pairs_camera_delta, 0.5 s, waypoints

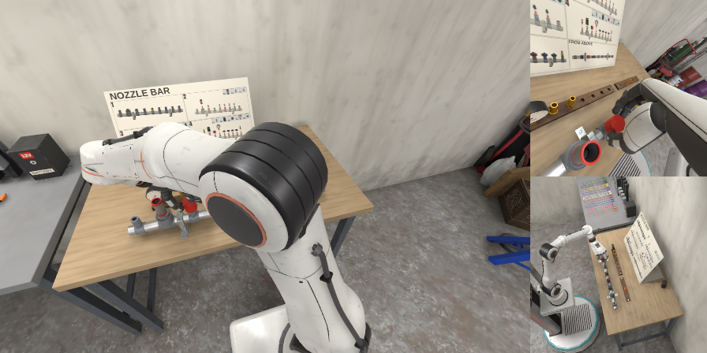R -248 81 713, 0 72 69, 72 -48 50, 44, tips 21 34 176, 34 99 178, 9 98 178, -14 58 93, -30 56 84. Base. Camera 680, 0 -72 -70

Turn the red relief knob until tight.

position x=-1 y=-1 z=-3 rotation rx=+0.3 ry=-39.9 rz=-38.3 grip=-1 thumb thumb_x=+0 thumb_y=+1 thumb_z=+0 middle middle_x=+0 middle_y=+0 middle_z=+0 ring ring_x=-1 ring_y=+0 ring_z=+0 little little_x=+0 little_y=+0 little_z=+0 | base forward=+0 left=+0 turn_left=+0.0
